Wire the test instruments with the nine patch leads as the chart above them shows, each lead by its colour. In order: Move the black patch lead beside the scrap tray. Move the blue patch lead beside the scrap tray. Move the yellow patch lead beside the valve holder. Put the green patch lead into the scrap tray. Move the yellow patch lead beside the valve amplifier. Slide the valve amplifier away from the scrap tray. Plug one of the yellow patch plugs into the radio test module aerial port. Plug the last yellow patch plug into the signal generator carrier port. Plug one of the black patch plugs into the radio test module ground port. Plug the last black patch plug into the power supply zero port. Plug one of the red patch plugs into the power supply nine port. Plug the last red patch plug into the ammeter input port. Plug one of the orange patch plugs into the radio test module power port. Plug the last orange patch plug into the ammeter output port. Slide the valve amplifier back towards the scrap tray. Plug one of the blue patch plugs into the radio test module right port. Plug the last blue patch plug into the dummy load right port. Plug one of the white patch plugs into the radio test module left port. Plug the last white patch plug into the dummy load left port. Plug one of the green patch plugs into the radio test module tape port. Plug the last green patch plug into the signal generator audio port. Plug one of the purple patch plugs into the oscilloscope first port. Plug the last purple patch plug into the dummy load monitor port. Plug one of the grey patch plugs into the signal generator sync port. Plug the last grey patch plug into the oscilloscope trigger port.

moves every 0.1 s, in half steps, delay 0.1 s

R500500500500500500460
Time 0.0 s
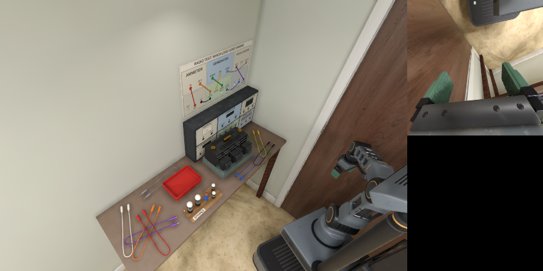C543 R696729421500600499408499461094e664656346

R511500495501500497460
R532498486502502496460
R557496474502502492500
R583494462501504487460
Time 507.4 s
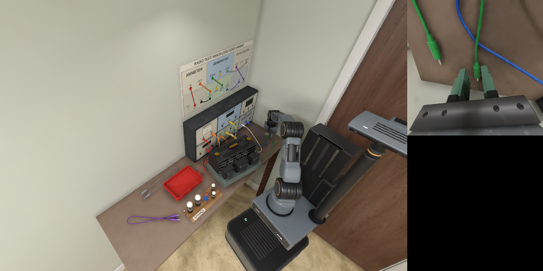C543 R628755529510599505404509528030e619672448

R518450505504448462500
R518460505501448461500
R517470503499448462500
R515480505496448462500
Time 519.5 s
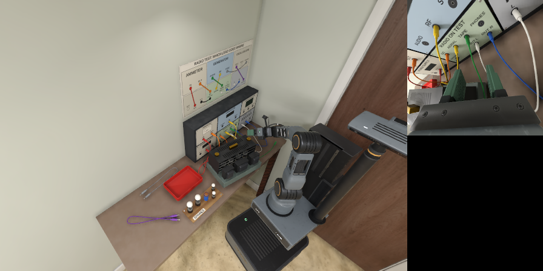C543 R586729504434555551575548545041e617655407

R589522523496556469500
R595526524499558469500
R596526523501558468500
R599528519502558470500
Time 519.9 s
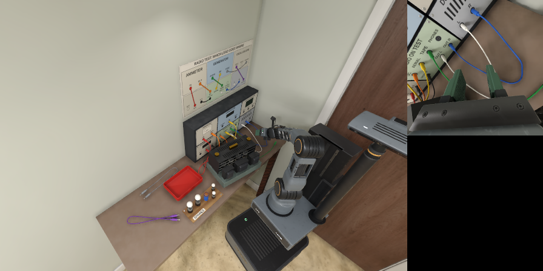C543 R605734508472566569595529510041e617655402

R602530517505560471500
R601534515508558473500
R598534514512556471500
R587546512513554472500
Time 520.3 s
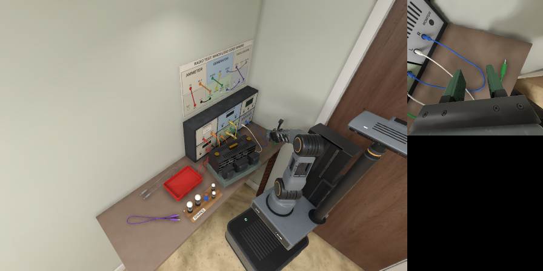C543 R625740512516564575595510471041e617655407

R573562505512550475500
R547562502510538482500
R523552502506524487500
R506530501
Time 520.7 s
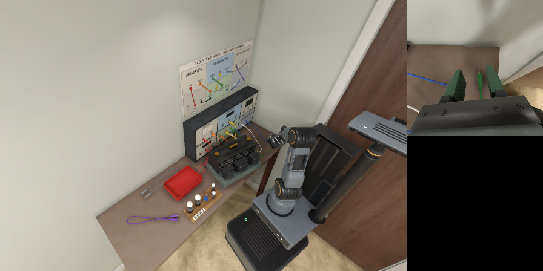C543 R636752512544555571585501447041e616659423

hold
R501502497500502500500
R499500498
hold
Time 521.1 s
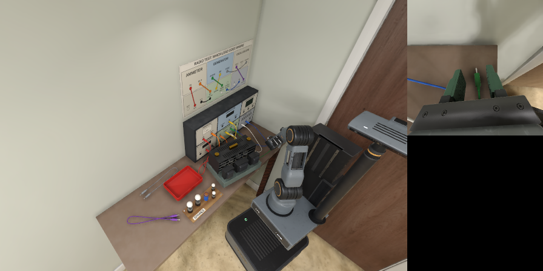C543 R636753512546554570584500445041e616659425

R500500500500500500483
R500504500500498500500
R500510500
R500512500
R500512500
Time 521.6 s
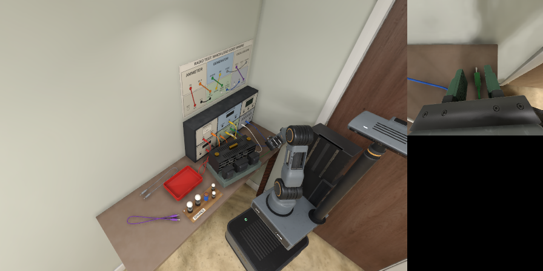C543 R636754512546554571584500446031e616659425

R500510500500498500500
R500512500
R502512499
R500512500
